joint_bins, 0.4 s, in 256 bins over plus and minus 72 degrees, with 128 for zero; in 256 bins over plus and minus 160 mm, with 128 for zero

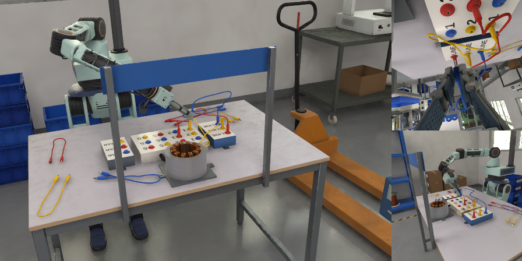R joints 29 87 72 72 -29 54 -81, 606 264 965, -11 76 -64, -99 -14 0, 11. Torso joints 451. Base. Camera 1983 -203 1546, -86 31 -41, 35 94 -3

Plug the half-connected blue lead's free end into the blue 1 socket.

127 132 126 126 127 126 125 0 128 128 128 128
